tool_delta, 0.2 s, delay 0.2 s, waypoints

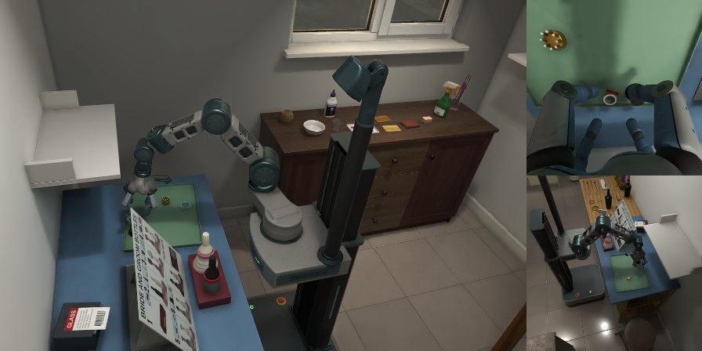R -386 1120 1245, -17 99 -3, -54 -11 -83, 69, tips 0 -44 158, 44 0 157, 0 44 157, -45 0 157. Base. Camera 1211, 5 60 80, 100 -8 0

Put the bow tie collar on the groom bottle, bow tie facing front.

R488499528500500500499t500500500i500500500m500500500r501500500 B500500500
